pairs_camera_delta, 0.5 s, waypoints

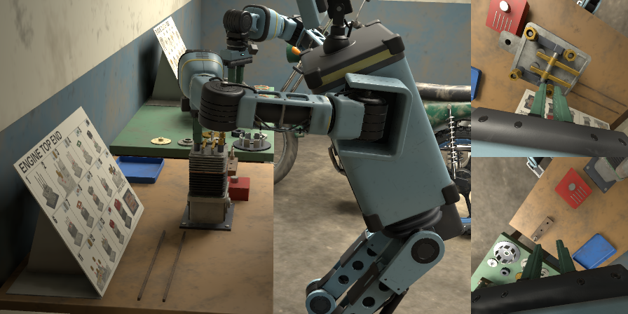R 0 -229 2060, -3 95 32, -64 23 -73, 25. L -106 -54 1755, -3 95 32, 18 32 -93, 13. Base. Camera 760, 3 -95 -32

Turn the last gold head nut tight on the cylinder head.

R: position x=+0 y=+0 z=+0 rotation rx=+0.0 ry=+0.8 rz=+0.3 | L: position x=+1 y=+1 z=+1 rotation rx=-1.8 ry=+54.6 rz=+18.6 grip=-13 | base forward=+0 left=+0 turn_left=+0.0
